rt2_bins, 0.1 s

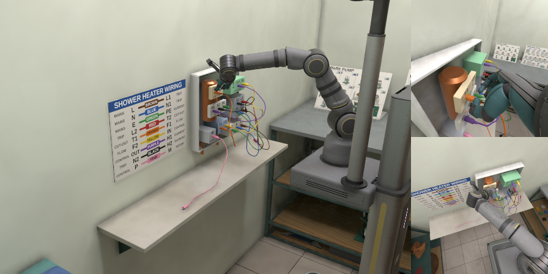R 549 148 377, 61 -1 -79, -1 -100 0, 6, tips 14 26 90, 15 53 92, 5 36 62. Base. Camera -478 1497 835, 59 -72 -37, -77 -63 1

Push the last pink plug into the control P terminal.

0 123 133 133 126 125 135 234 128 128 128 128 128 128 128 128 128 128 128 128
